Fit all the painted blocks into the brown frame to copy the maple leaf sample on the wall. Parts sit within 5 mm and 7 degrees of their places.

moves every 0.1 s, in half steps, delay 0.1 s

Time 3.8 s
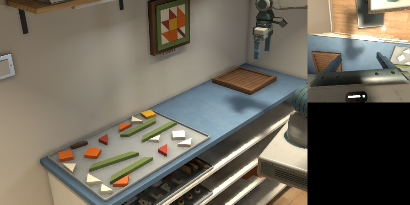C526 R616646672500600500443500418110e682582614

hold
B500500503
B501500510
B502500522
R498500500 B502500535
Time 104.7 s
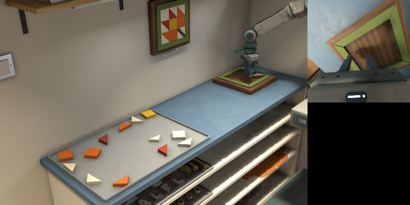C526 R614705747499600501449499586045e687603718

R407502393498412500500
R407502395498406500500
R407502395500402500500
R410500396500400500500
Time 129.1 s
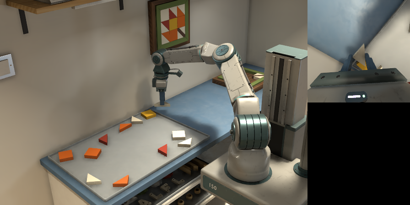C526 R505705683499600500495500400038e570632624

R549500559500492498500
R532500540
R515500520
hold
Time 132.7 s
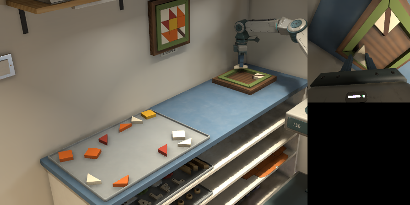C526 R619705795500600500499500400038e676637729

B494500500
hold
hold
hold
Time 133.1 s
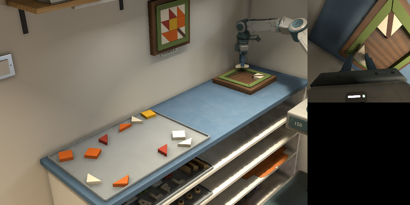C526 R620705796500600500499500400038e677637730

hold
R499510496
R501518492
R501518492502500500500
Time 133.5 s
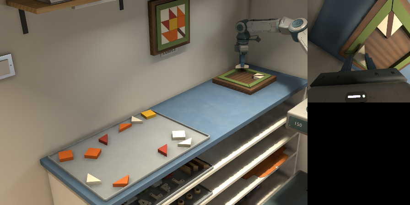C526 R620707795500600500499500400038e678637730

R501512494
hold
hold
hold
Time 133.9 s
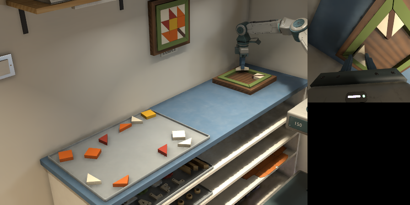C526 R620709795500600501499501400038e679637730

hold
R500508500500502502500
R500516502
R501520504
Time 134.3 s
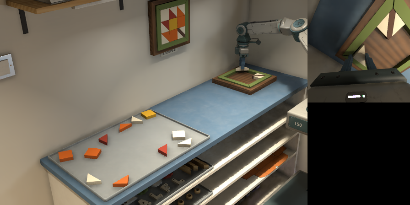C526 R620710795499600501498501400038e679638730

R501516506
hold
hold
R500500500
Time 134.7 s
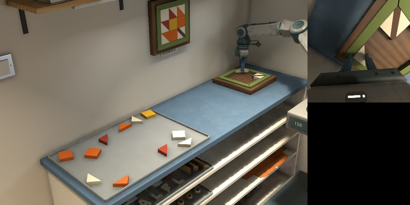C526 R620712795499600501498501400038e679639731

hold
R500500500500500500514
hold
hold
